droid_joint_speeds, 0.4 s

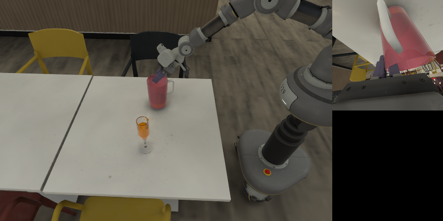R joints 12 67 13 66 -10 10 -2, 788 -38 874, 62 7 -78, -3 100 6, 13. Torso joints 146. Camera 693 756 1524, 4 -67 -74, -100 -5 0

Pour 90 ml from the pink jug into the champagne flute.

[-0.01, 0.03, -0.01, -0.02, 0.00, -0.01, 0.01, 1.00, 0.000]
